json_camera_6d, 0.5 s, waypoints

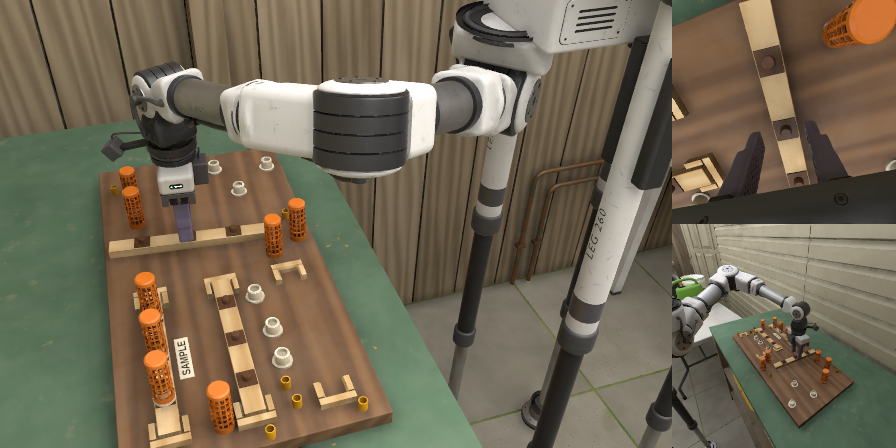R -231 -1 1037, -1 79 61, -21 -60 77, 41. Base. Camera 702, 0 -79 -62
{"arm": {"position": [-0.231, -0.001, 1.037], "rotation": [-0.978, 0.123, -0.168, -0.208, -0.599, 0.773], "gripper": 0.041}, "base": [0.000, 0.000, 0.000]}

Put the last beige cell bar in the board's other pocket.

{"arm": {"position": [-0.231, 0.016, 1.051], "rotation": [-0.980, 0.116, -0.159, -0.196, -0.600, 0.775], "gripper": 0.020}, "base": [0.000, 0.000, 0.000]}
